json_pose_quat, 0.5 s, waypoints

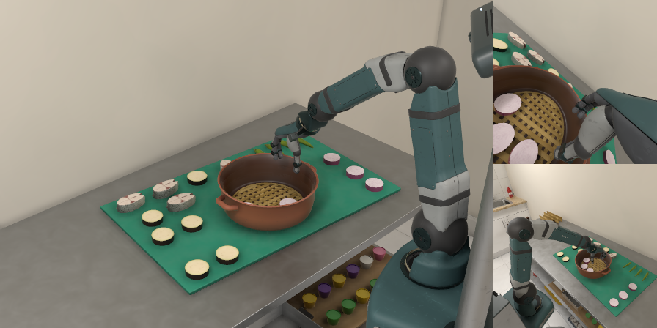R 520 -193 136, 0 0 -100, 91 -42 0, 67, tips 15 6 125, 21 88 126, 4 88 125. Base. Camera -178 1218 1080, 43 -74 -52, -86 -50 0
{"arm": {"position": [0.520, -0.193, 0.136], "rotation": [0.001, -0.843, -0.538, -0.002], "gripper": 0.067, "thumb": [0.015, 0.006, 0.125], "index": [0.021, 0.088, 0.126], "middle": [0.004, 0.088, 0.125]}, "base": [0.000, 0.000, 0.000]}

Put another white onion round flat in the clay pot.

{"arm": {"position": [0.433, -0.365, 0.114], "rotation": [0.002, -0.928, -0.373, -0.001], "gripper": 0.068, "middle": [0.004, 0.087, 0.125]}}
